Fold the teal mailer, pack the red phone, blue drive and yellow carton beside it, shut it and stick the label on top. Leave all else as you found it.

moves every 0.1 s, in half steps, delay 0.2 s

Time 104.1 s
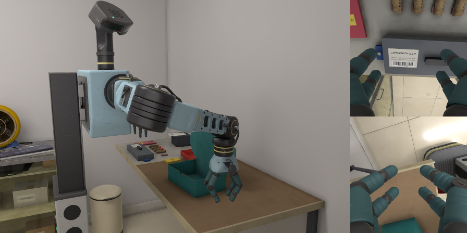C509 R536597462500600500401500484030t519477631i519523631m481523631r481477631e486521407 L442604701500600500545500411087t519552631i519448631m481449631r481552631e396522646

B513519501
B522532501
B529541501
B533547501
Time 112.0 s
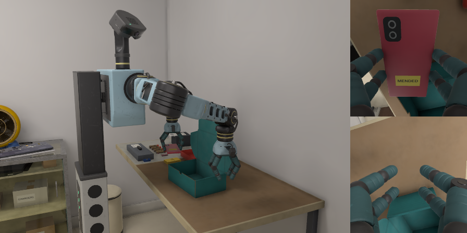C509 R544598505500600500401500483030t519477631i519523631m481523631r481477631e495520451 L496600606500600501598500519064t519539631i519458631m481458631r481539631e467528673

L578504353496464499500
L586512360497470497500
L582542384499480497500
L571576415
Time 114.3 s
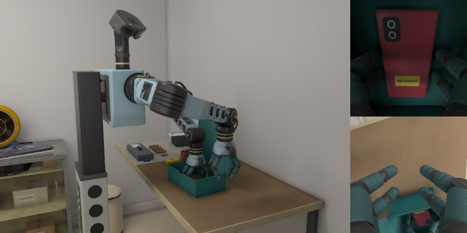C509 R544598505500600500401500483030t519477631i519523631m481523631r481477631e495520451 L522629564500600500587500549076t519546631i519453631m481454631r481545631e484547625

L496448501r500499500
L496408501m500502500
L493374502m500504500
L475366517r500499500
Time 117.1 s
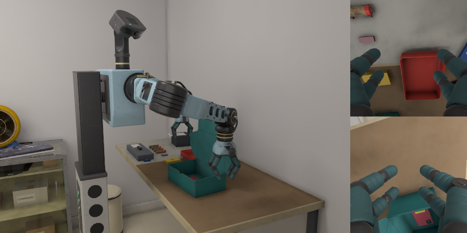C509 R544598505500600500401500483030t519477631i519523631m481523631r481477631e495520451 L509602684499600499595501532077t519547631i519453631m481453631r481547631e436524689

L507500541
hold
hold
hold
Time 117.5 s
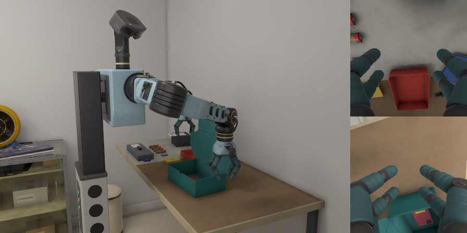C509 R544598505500600500401500483030t519477631i519523631m481523631r481477631e494520451 L513602698500600499595501530077t519547631i519453631m481453631r481547631e440525688

hold
hold
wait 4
B501502495
B502507481
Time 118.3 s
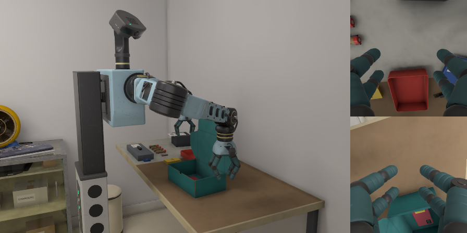C509 R544598505500600500401500483030t519477631i519523631m481523631r481477631e494520451 L513603699500600500595500530077t519547631i519453631m481453631r481547631e440525688

B505515463
B507520448
B508523442
B507521445
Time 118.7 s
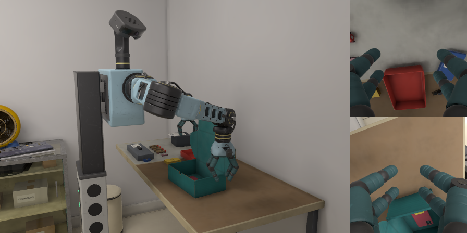C509 R541598501500600501401500488030t519477631i519523631m481523631r481477631e488520450 L520602697500600500597500525077t519547631i519453631m481453631r481547631e447525691

B505517456
B503510474
hold
hold
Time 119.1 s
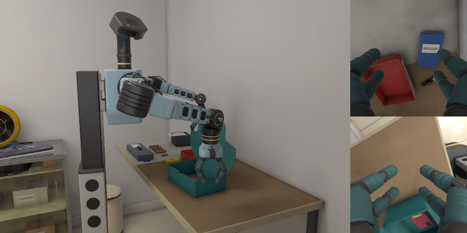C509 R529597495500600500400500504030t519477631i519523631m481523631r481477631e469520452 L539603692500600500600500509077t519547631i519453631m481453631r481547631e466525696

hold
L498498499
hold
hold
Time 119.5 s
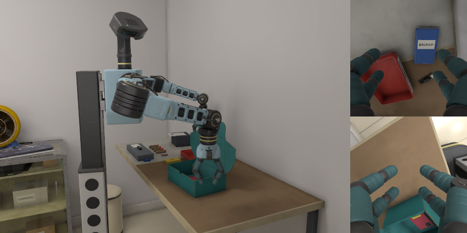C509 R528598494500600500400500506030t519477631i519523631m481523631r481477631e468520452 L541602690500600500600500508077t519547631i519453631m481453631r481547631e468525696

L519522494t500498500i500503500m500503500r500497500
L541544486t500494500i500509500m500509500r500491500
L558568480t500498500i500503500m500503500r500497500
L560582480t500493500i500510500m500509500r500490500
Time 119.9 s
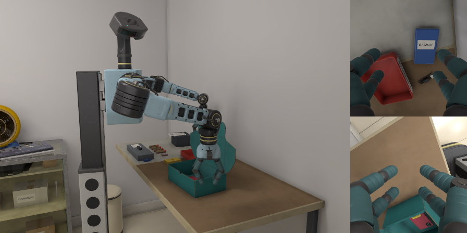C509 R528597494500600500400500505030t519477631i519523631m481523631r481477631e468520452 L541603690500600500600500508077t519547631i519453631m481453631r481547631e468525696

L546594484t500499500i500499500m500499500r500501500
L527598490m500499500r500501500
L510590495t500502500
L501574498
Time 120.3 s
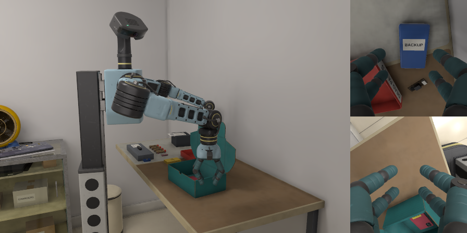C509 R528598494500600500400500505030t519477631i519523631m481523631r481477631e468520452 L551616687499600500600501508063t519541631i519461631m481460631r481539631e480532686

L498548499
hold
hold
hold
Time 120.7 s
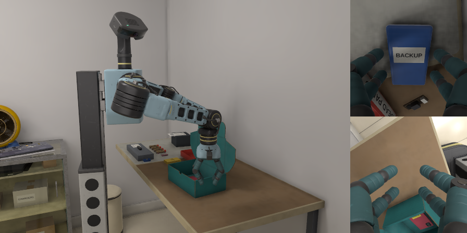C509 R528598494500600500400500505030t519477631i519523631m481523631r481477631e467520452 L552629687500600500600501508068t519542631i519458631m481458631r481542631e484540679

hold
Lt500495500i500505500m500505500r500495500
hold
Lt500495500
Lt500495500i500505500m500505500r500495500
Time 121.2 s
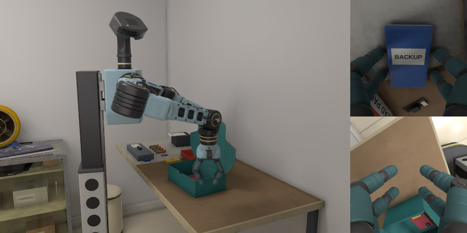C509 R528598494500600500400500505030t519477631i519523631m481523631r481477631e468520452 L553629686500600500600500508068t519542631i519458631m481458631r481542631e484540679

Lt500495500i500505500m500505500r500495500
Lt500495500i500505500m500505500r500495500
Lt500495500i500505500m500505500r500495500
Lt500500501i500501500m500505500r500495500
Lt500501500m500501500r500495500
Lt500497500i500505500m500504500r500496500
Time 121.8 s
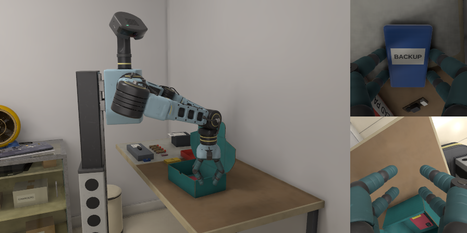C509 R528598494500600500400500505030t519477631i519523631m481523631r481477631e468520452 L553629686500600500600500508055t519535631i519463631m481463631r481535631e484540679

Lt500493499i500511499m500509499r500492499
Lt500490498i500516498m500515498r500487498
Lr500486498
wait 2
L496480501
L496452501
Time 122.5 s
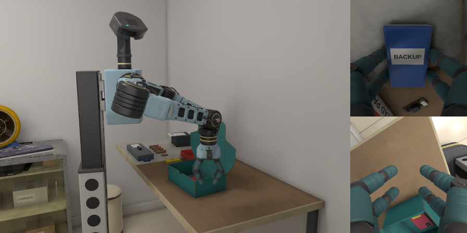C509 R528598494500600500400500505030t519477631i519523631m481523631r481477631e468520452 L553629686500600500600500508053t519533631i519464631m481464631r481534631e484540679

L489412496
L475384487
L448378472
L428388458
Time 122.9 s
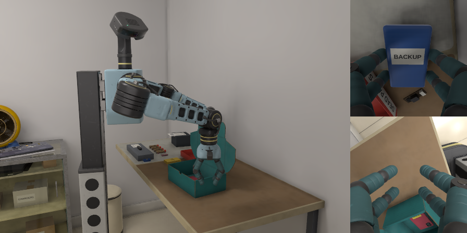C509 R528598494500600500400500505030t519477631i519523631m481523631r481477631e468520452 L552621686500600500600500508053t519533631i519464631m481464631r481533631e482537683

L424414457
L434438463
L457462477
hold
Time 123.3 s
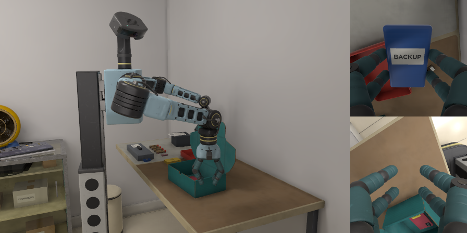C509 R528598494500600500400500505030t519477631i519523631m481523631r481477631e467520452 L542604680501600501600499508053t519533631i519464631m481464631r481533631e471526694

hold
hold
hold
hold
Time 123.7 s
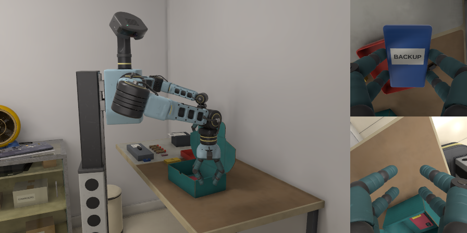C509 R528598494500600500400500505030t519477631i519523631m481523631r481477631e468520452 L538601678500600500600500508053t519533631i519464631m481464631r481533631e466524697

B499497502
B495489508
B490478516
B485467524
B481456530
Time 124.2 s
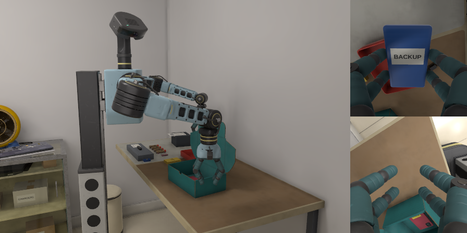C509 R529597494500600500400500505030t519477631i519523631m481523631r481477631e468520451 L537601678500600500600500509053t519533631i519464631m481464631r481533631e465524695

B478448536
B476443540
L501500498 B475440543
B475440543
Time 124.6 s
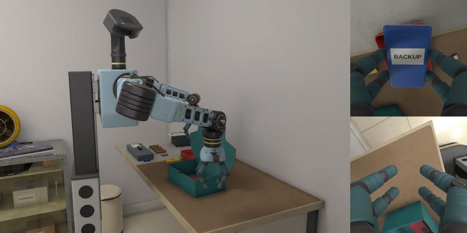C509 R531597484500600500400500496030t519477631i519523631m481523631r481477631e475520436 L524601668500600500599500517053t519533631i519464631m481464631r481533631e451524679

B476442541
B478447538
B481453533
B484463527
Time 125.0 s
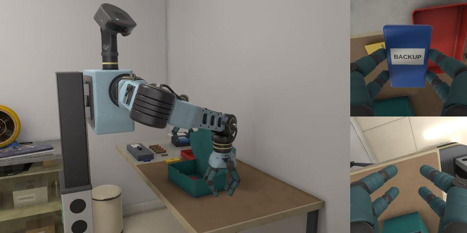C509 R538598470500600500401500484030t519477631i519523631m481523631r481477631e488520416 L507601652500600500596500529053t519533631i519464631m481464631r481533631e434524654

B488473519
B493485511
hold
hold
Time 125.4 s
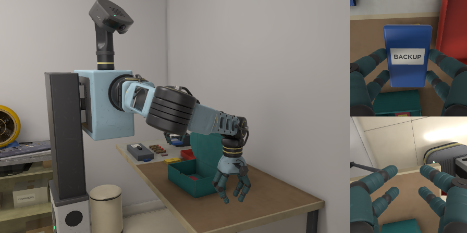C509 R543598461500600501403500476030t519477631i519523631m481523631r481477631e498520404 L498600639500600500593500537053t519533631i519464631m481464631r481533631e424524636

hold
hold
hold
hold
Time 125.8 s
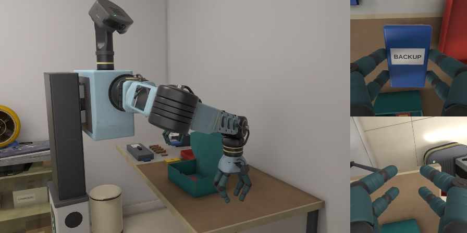C509 R543597462500600500403500475030t519477631i519523631m481523631r481477631e498520403 L497601640500600500593500538053t519533631i519464631m481464631r481533631e423524635

hold
hold
hold
L484498478
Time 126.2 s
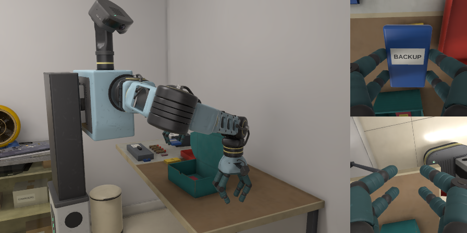C509 R543598461500600501403500475030t519477631i519523631m481523631r481477631e498520402 L497601639500600500593500538053t519533631i519464631m481464631r481533631e423524635

L468496451500498500500
L453496414500494500500
L453496385500492500500
L481496363500492500500
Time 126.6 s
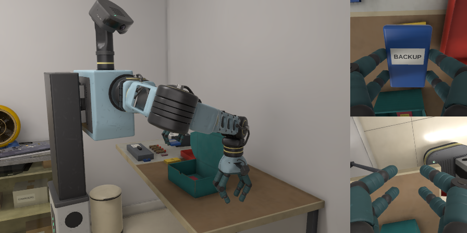C509 R543598461500600500403500475030t519477631i519523631m481523631r481477631e498520402 L495601636500600500593500538053t519533631i519464631m481464631r481533631e421524635

L519498350498492499500
L551500344498492499500e594508484
L568500344497492501500
L574500346497492501500
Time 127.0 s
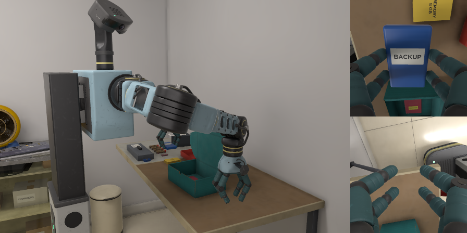C509 R543597461500600500403500475030t519477631i519523631m481523631r481477631e498520403 L491600616500600501591499542053t519533631i519464631m481464631r481533631e420524636

L576500346498492499500
L578500347498492499500
L582508353499492497500
L588530372
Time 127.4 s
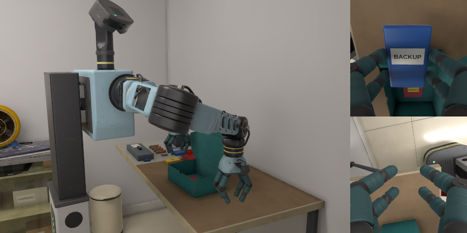C509 R543598461500600500403500475030t519477631i519523631m481523631r481477631e498520403 L503601591499600500589500546053t519533631i519464631m481464631r481533631e439526630

L589558395
L565594433
L537618466
L514614490
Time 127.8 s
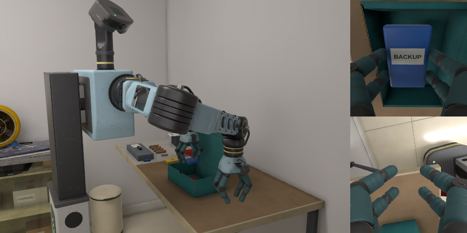C509 R543598461500600500403500475030t519477631i519523631m481523631r481477631e498520403 L516605569499600500587500549053t519533631i519464631m481464631r481533631e459532616

L502592501
L499556504501500498500
L497528503
hold
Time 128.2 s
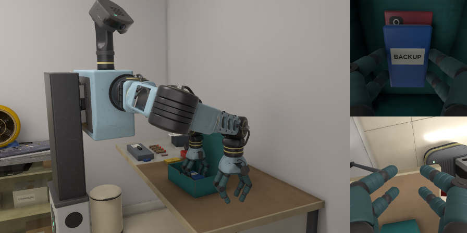C509 R543598461500600500403500475030t519477631i519523631m481523631r481477631e498520403 L522623564500600500587500549053t519533631i519464631m481464631r481533631e463541607

hold
hold
Lt500494500i500511499m500511499r500490499
Lt500498500i500504500m500504500r500497500
Lt500501500i500499500m500499500r500501500
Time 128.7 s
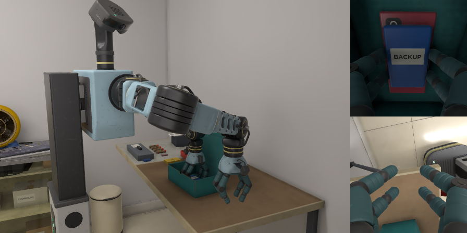C509 R543598461500600500403500475030t519477631i519523631m481523631r481477631e498520403 L521626564500600500587500549055t519534631i519463631m481463631r481534631e463542606

Lt500503500i500497500m500497500r500503500
Lt500505500i500495500m500495500r500505500
Lt500507500i500494500m500494500r500507500
Lt500505500r500505500
Li500499500m500498500
L497494501i500501500m500501500
L497464501e503476510
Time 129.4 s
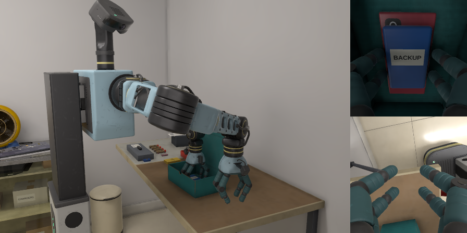C509 R543598461500600500403500475030t519477631i519523631m481523631r481477631e498520403 L521626564500600500587500550066t519540631i519458631m481458631r481540631e463543606

L496428501
L490390503
L480368510
L452378534500506500500
